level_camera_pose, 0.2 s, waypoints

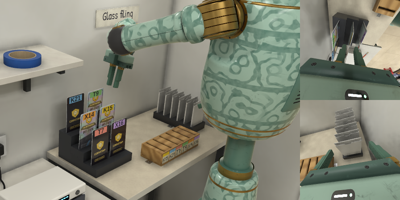R 338 722 1807, -65 54 54, 64 0 77, 110. L -84 577 1547, -16 97 -20, 76 -1 -65, 24. Base. Camera 875, 4 38 93, 99 -10 0
R584681702435554554564500577110 L479644637484597480576499435024 B500500500

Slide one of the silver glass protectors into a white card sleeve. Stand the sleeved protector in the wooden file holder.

R584685702 L479649637
